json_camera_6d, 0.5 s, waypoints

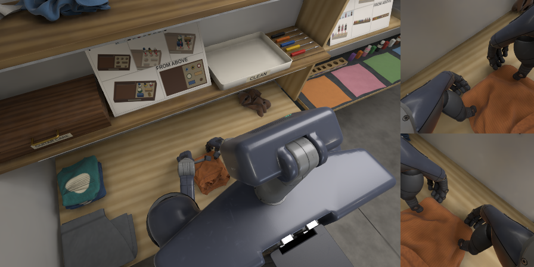R 64 109 1158, -13 64 76, -61 -65 45, 40, tips 15 19 124, 21 74 125, 4 75 125, -12 75 122, -27 77 109. L -45 158 1128, 18 50 85, 34 78 -53, 41, tips 15 -19 124, 21 -74 126, 4 -74 125, -12 -75 122, -27 -76 110. Base. Camera 1063, -1 -55 -84
{"right": {"position": [0.064, 0.109, 1.158], "rotation": [-0.781, 0.410, -0.471, -0.612, -0.654, 0.445], "gripper": 0.040, "thumb": [0.015, 0.019, 0.124], "index": [0.021, 0.074, 0.125], "middle": [0.004, 0.075, 0.125], "ring": [-0.012, 0.075, 0.122], "little": [-0.027, 0.077, 0.109]}, "left": {"position": [-0.045, 0.158, 1.128], "rotation": [0.925, -0.379, 0.029, 0.337, 0.780, -0.527], "gripper": 0.041, "thumb": [0.015, -0.019, 0.124], "index": [0.021, -0.074, 0.126], "middle": [0.004, -0.074, 0.125], "ring": [-0.012, -0.075, 0.122], "little": [-0.027, -0.076, 0.110]}, "base": [0.000, 0.000, 0.000]}

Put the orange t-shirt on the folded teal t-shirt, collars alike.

{"right": {"position": [0.064, 0.116, 1.170], "rotation": [-0.781, 0.410, -0.470, -0.611, -0.654, 0.445], "gripper": 0.040, "thumb": [0.015, 0.019, 0.124], "index": [0.021, 0.074, 0.125], "middle": [0.004, 0.075, 0.125], "ring": [-0.012, 0.075, 0.122], "little": [-0.027, 0.076, 0.109]}, "left": {"position": [-0.045, 0.164, 1.139], "rotation": [0.924, -0.380, 0.030, 0.338, 0.780, -0.526], "gripper": 0.040, "thumb": [0.015, -0.020, 0.124], "index": [0.021, -0.075, 0.125], "middle": [0.004, -0.075, 0.125], "ring": [-0.012, -0.075, 0.122], "little": [-0.027, -0.076, 0.110]}, "base": [0.000, 0.000, 0.000]}
